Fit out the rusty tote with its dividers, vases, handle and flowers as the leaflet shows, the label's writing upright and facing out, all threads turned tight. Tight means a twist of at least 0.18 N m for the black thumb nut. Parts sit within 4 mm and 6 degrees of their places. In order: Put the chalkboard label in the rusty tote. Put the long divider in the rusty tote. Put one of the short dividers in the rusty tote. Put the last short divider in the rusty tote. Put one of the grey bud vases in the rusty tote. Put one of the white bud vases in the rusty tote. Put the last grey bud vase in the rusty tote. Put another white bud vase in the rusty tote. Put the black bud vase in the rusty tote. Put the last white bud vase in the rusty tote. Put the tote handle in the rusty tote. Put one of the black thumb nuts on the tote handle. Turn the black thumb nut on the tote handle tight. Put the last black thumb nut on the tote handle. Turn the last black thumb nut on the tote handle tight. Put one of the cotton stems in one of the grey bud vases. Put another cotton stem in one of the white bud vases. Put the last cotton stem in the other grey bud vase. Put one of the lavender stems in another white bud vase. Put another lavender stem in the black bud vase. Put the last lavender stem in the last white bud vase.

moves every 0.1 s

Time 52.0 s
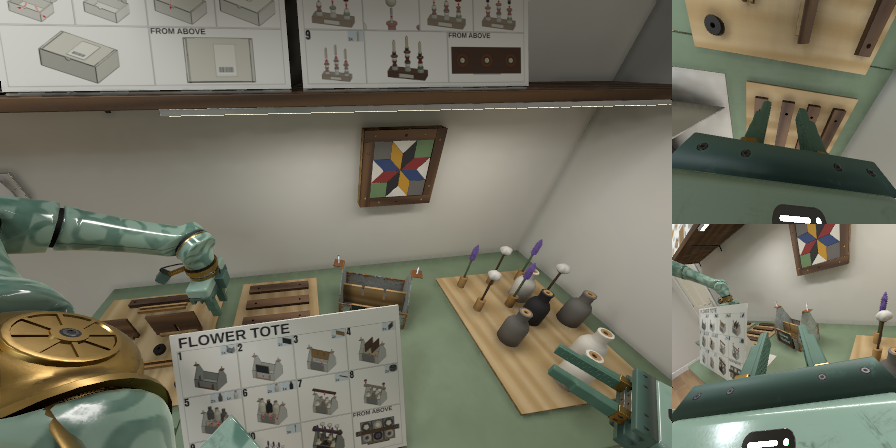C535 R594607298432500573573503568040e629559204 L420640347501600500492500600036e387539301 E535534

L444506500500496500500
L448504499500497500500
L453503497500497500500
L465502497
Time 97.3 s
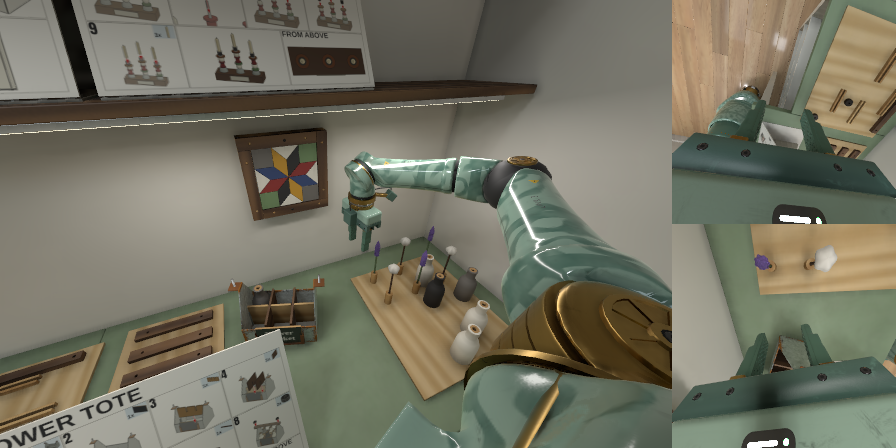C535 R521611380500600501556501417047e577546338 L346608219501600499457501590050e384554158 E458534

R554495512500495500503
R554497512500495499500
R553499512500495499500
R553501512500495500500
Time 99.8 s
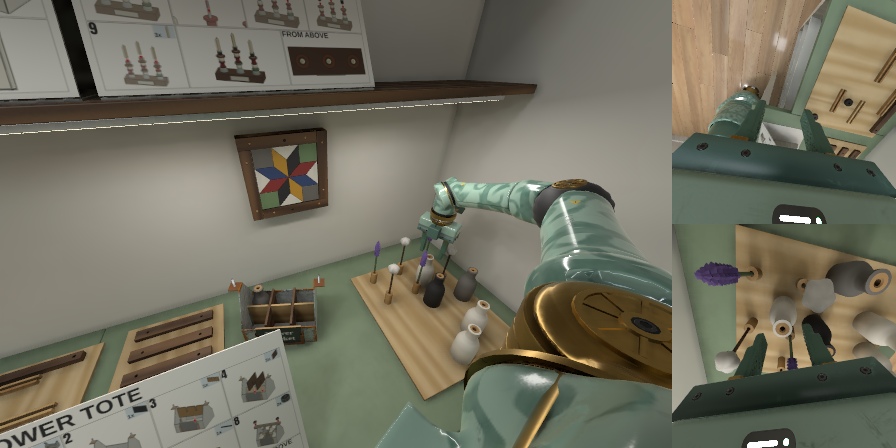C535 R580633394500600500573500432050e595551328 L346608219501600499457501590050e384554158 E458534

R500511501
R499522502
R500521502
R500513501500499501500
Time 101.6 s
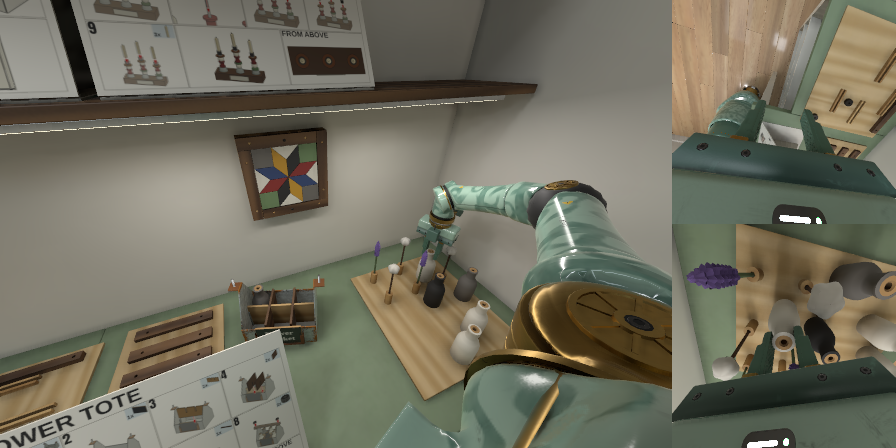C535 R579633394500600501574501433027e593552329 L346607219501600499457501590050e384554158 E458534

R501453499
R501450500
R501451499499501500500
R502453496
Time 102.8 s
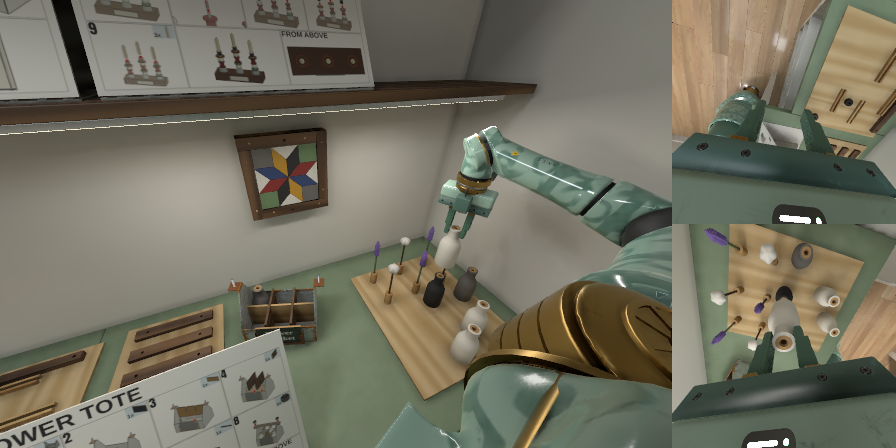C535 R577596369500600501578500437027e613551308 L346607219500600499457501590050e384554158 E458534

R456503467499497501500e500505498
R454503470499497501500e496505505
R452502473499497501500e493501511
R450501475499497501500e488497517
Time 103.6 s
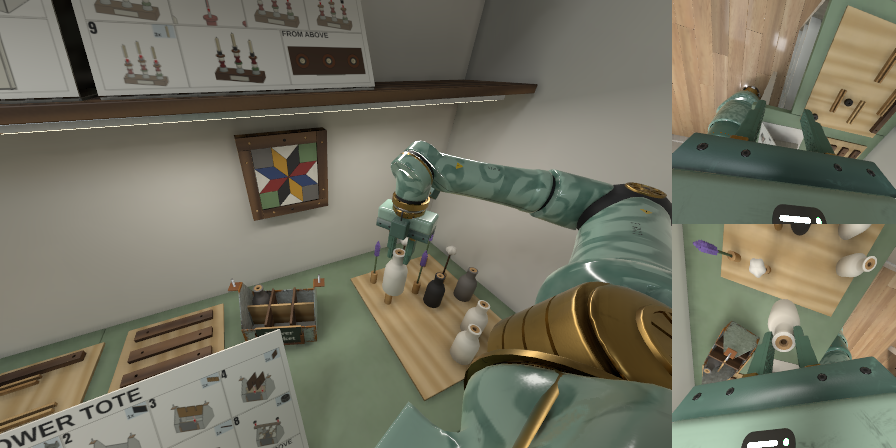C535 R536598348500600500582500443027e604549320 L346607219500600499457501590050e384554158 E458534

R448501479500497501500
R448501480499497501500
R447501481499497501500
R447501483499497501500e453485528
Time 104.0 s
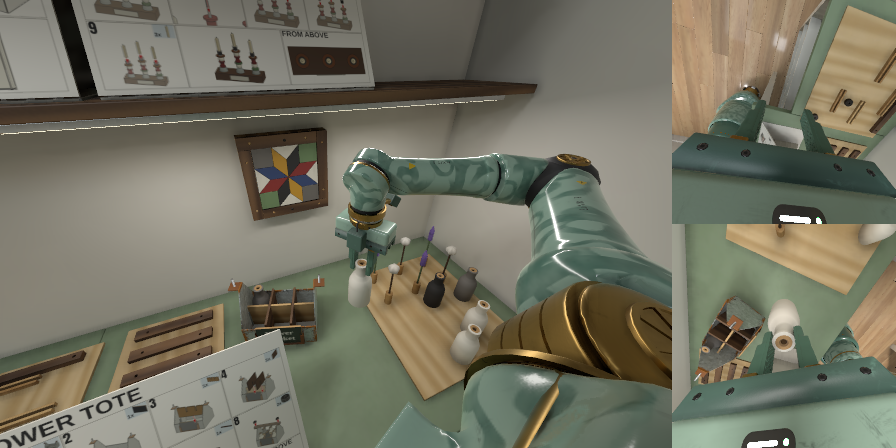C535 R514598340500600500585500447027e588543332 L346607219500600499457501590050e384554158 E458534

R446501485499497501500e449487524
R445501488500496501500e446490522
R445501492500496501500e445493517
R445501497499497501500
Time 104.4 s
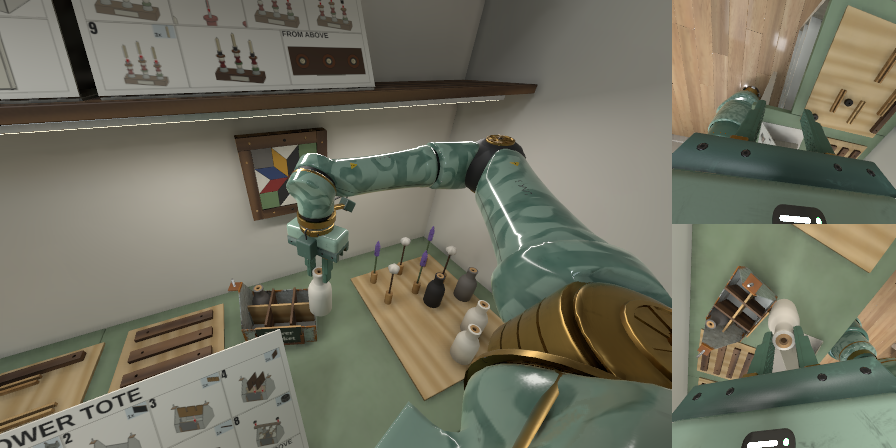C535 R491599336500600500587500451027e566538341 L346607219500600499457501590050e384554158 E458534

R447503503500497501500
R452505516500497501500
R458507529500497501500
R467509540
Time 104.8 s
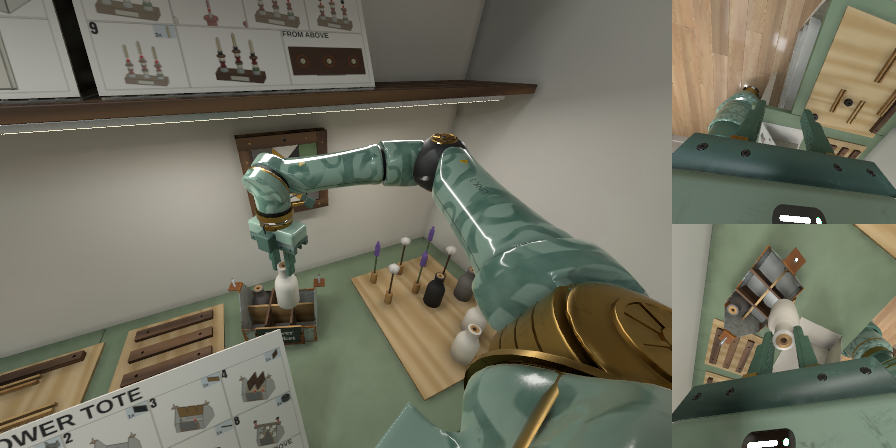C535 R471601345500600500589500455027e545538344 L346607219500600499457501590050e384554158 E458534

R475510545501499501500
R482509542
R487507535501499500500
R491505524
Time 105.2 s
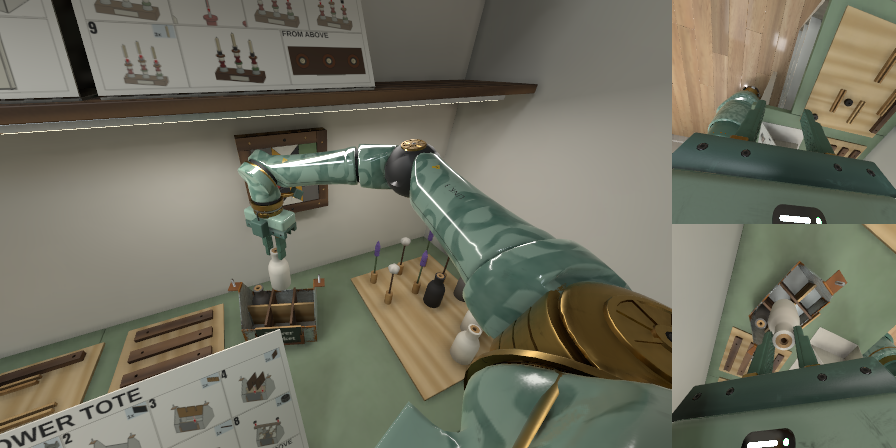C535 R464605362500600500590500455027e534540343 L346607219500600499457501590050e384554158 E458534

R494502513
R497501506
hold
R500500501
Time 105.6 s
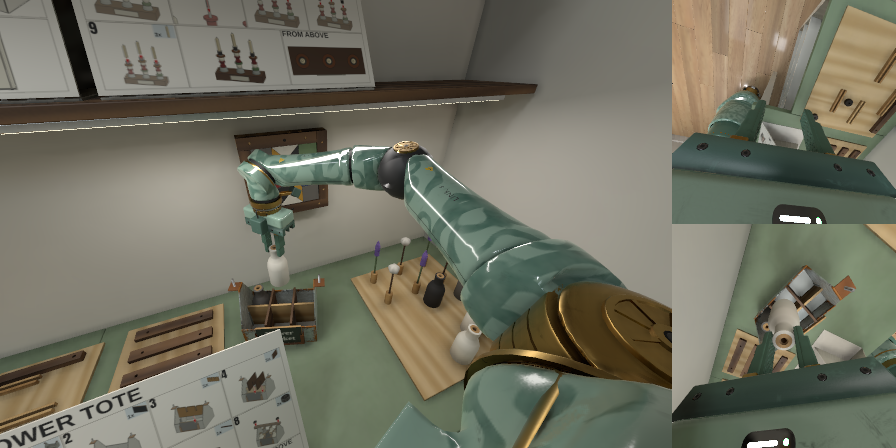C535 R463606364500600501590501456027e531541342 L346607219501600499457501590050e384554158 E458534

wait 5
R501499499
hold
R501498499
hold
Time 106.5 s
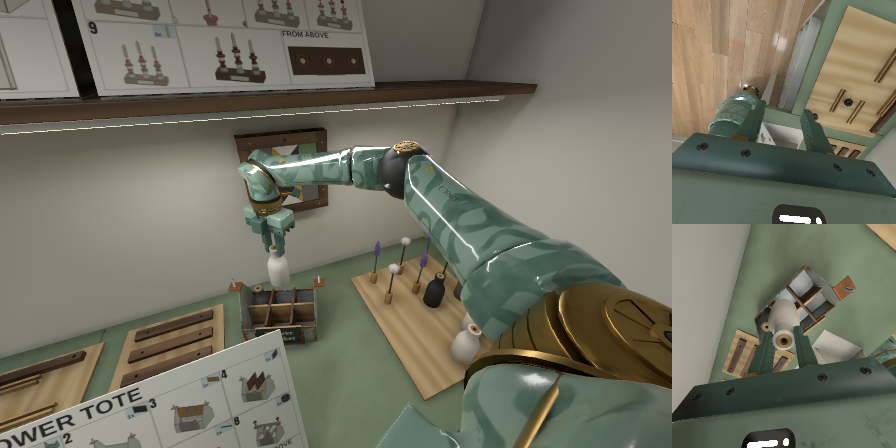C535 R463606364500600501590501456027e532541342 L346607219501600499457501590050e384554158 E458534

hold
R500510498
R500522497
R500527497
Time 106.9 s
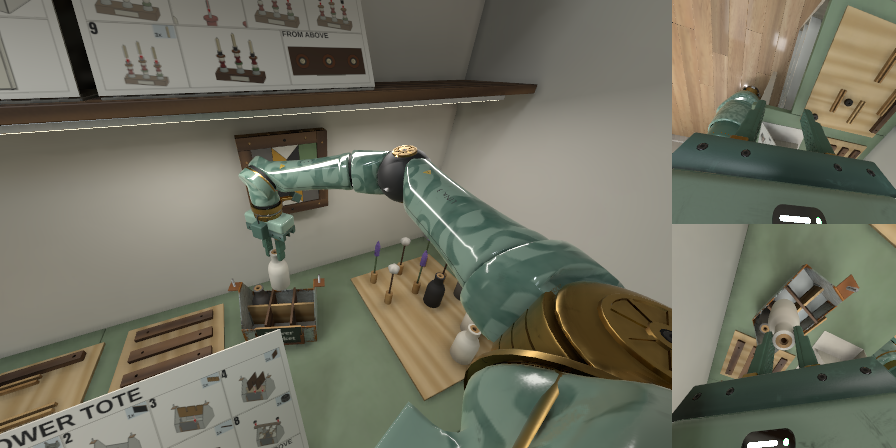C535 R463610364500600501590500456027e531543342 L346607219501600499457501590050e384554158 E458534

R499525497500500499500
R500521498
R500518499
R501520500
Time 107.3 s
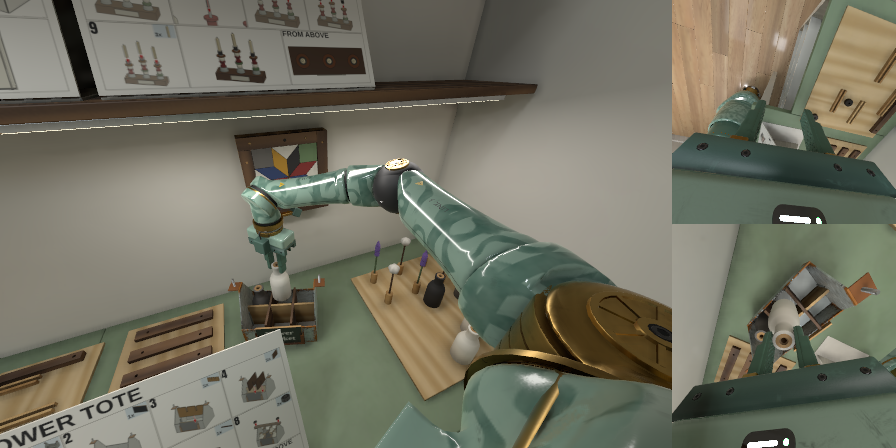C535 R463620363501600500590500456027e530549342 L346607219501600499457501590050e384554158 E458534

R501523500
R501527500
R500530499
R501530499
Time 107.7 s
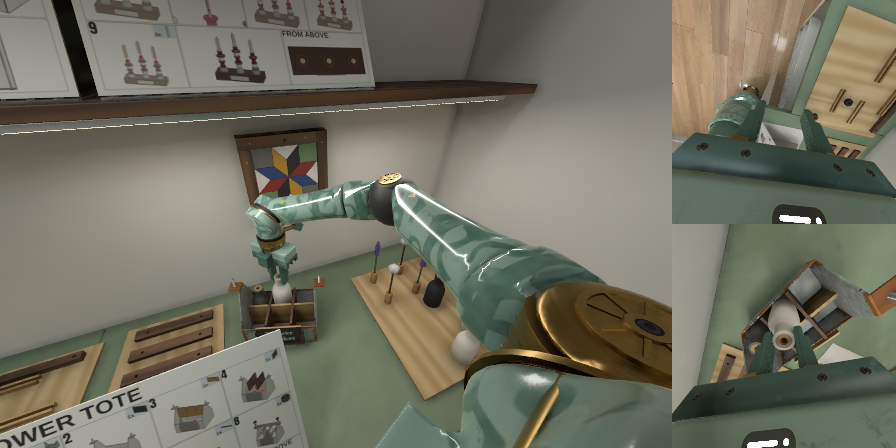C535 R463632363501600500590500456027e528555341 L346607219501600499457501590050e384554158 E458534

R501526500
R501518500
R500511499
R500505500
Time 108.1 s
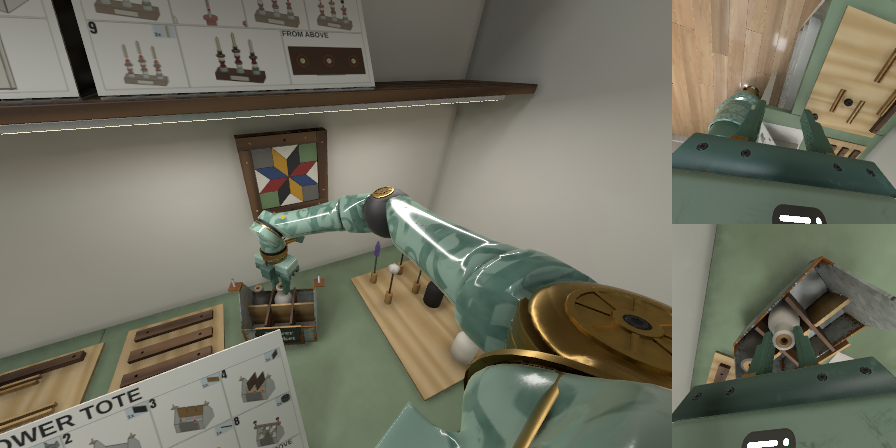C535 R463641363501600501590500456027e526560340 L346607219501600499457501590050e384554158 E458534

R500502500
hold
hold
R500499500
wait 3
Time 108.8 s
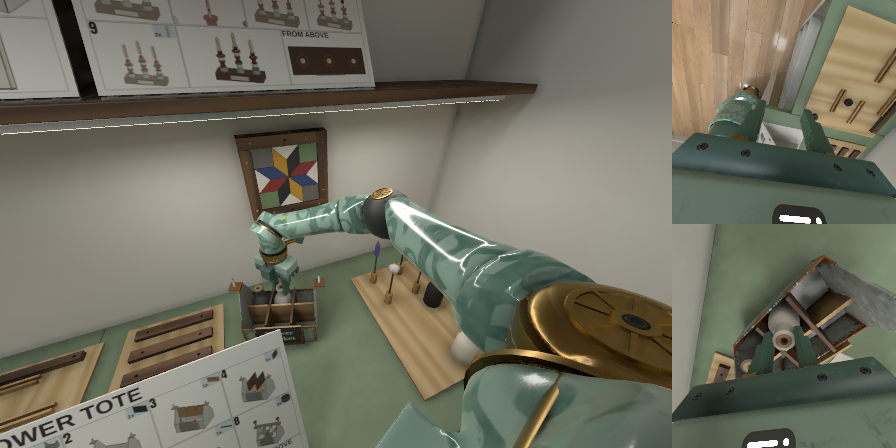C535 R463641363501600501590500456027e526561340 L346607219501600499457501590050e384554158 E458534

R501500500500500500515
hold
hold
hold
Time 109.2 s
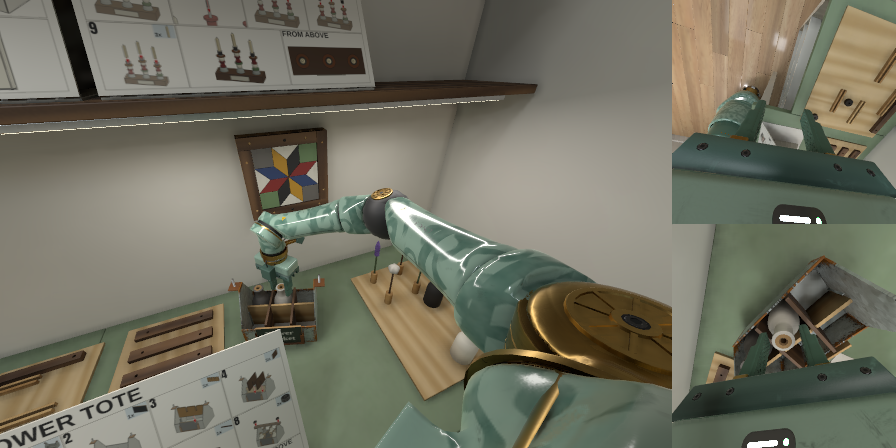C535 R463642363501600500590500456042e526561340 L346607219501600499457501590050e384554158 E458534

R500494499
R500483499
R504473503
R514470512501502500500
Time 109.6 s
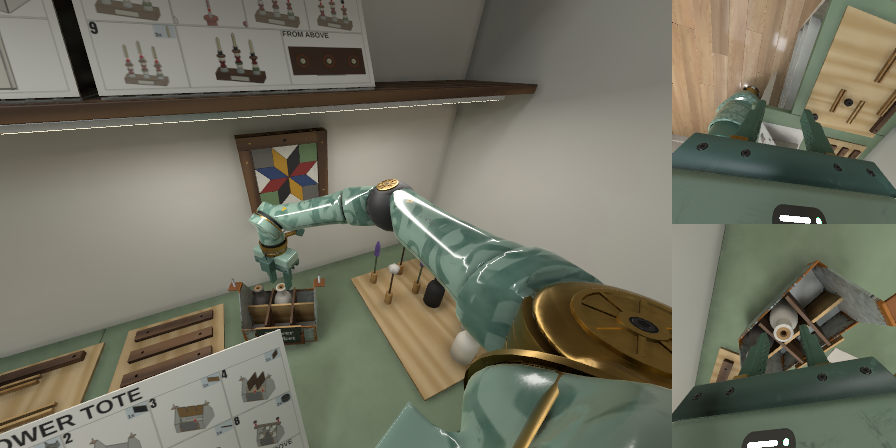C535 R464634364501600501590500456042e528557341 L346608219501600499457501590050e384554158 E458534

R526473519500504500500
R540478520500505500500
R550483516500505500500
R554486512500505500500
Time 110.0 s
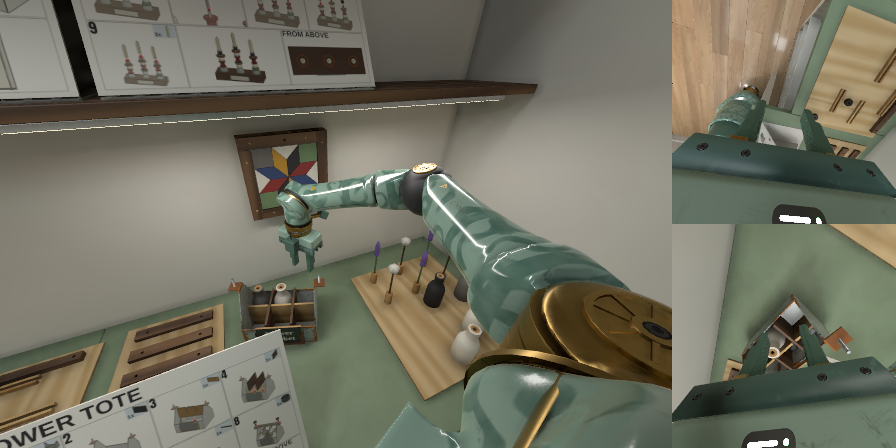C535 R482625372500600501586501449042e543551344 L346607219501600499457501590050e384554158 E458534

R554487510500506500500
R555488508499506500500
R556490506499506499500
R556491505500505499500
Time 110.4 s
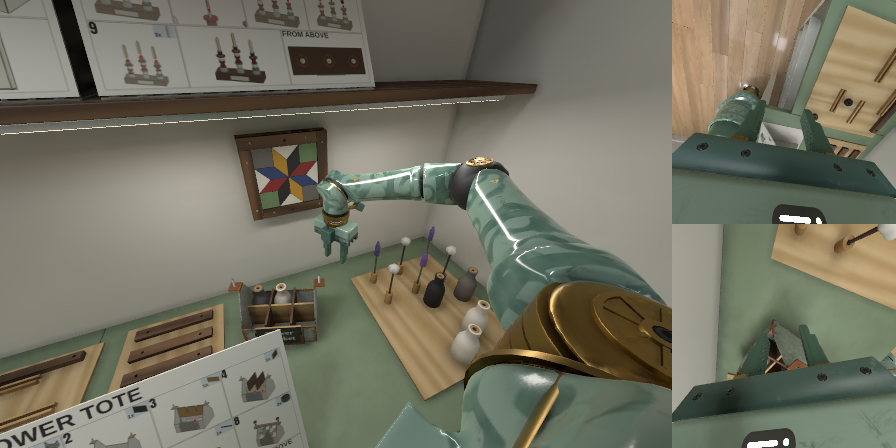C535 R505620375500600501581500442042e564547342 L346607219501600499457501590050e384554158 E458534

R556491505500505499505
R557492504500506500500
R557493504500506500506
R557494503499505499500
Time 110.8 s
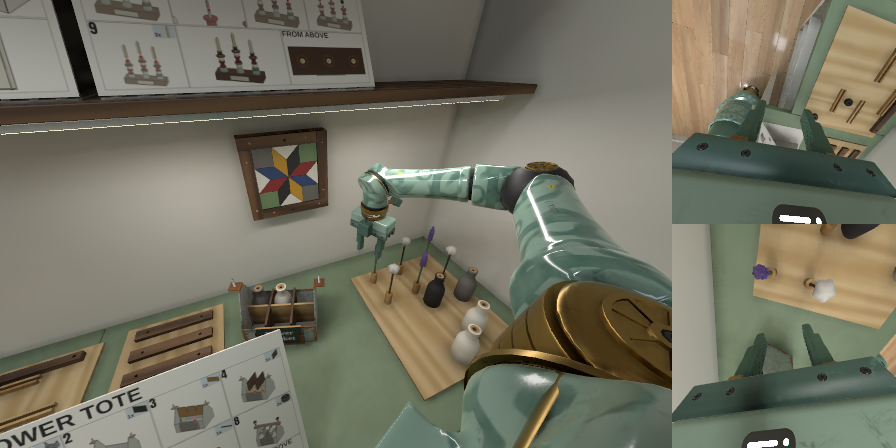C535 R529617377500600501576501435050e584547335 L346607219501600499457501590050e384554158 E458534

R557495503499505499500
R557496502500506499500
R556497502500506499500
R556498502500506500500
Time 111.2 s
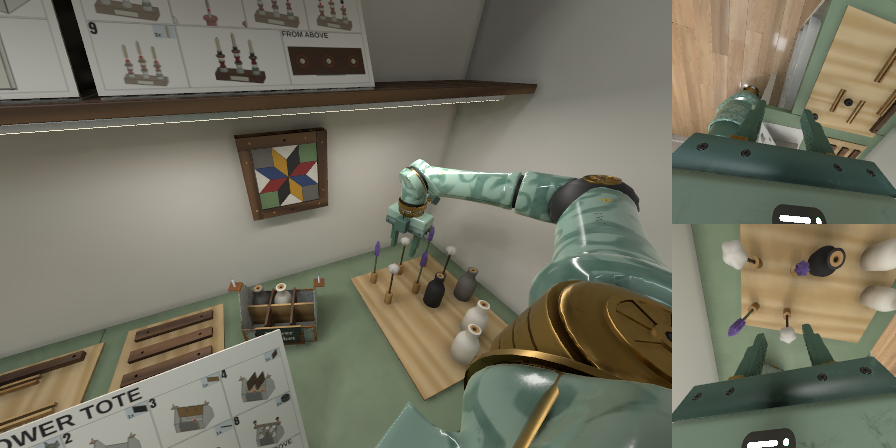C535 R553615378500600501571500429050e598548325 L346607219501600499457501590050e384554158 E458534

R557499502500506500500
R557500501500505499500
R557502500500505499500
R556505500500506499500e514505480
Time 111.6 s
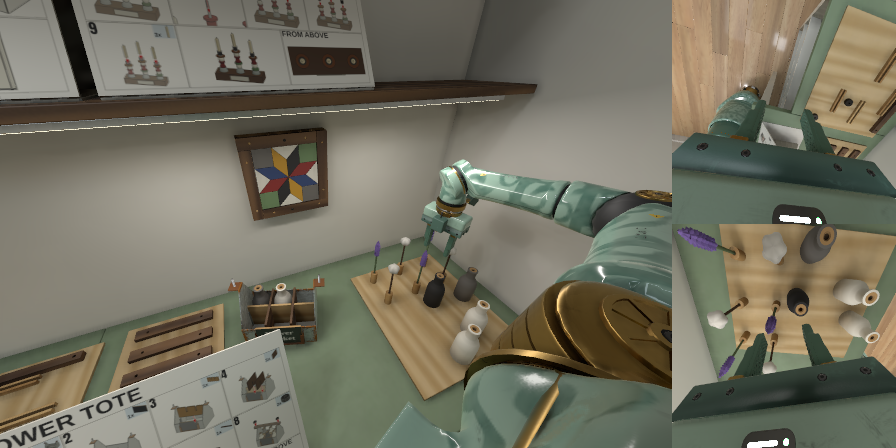C535 R578616379500600501565500424050e608550315 L346607219501600499457501590050e384554158 E458534

R556508500500506500500e512506483
R555512500500506500500e509505487
R552518500500506499500e506502490
R544526500500505499500e501504497
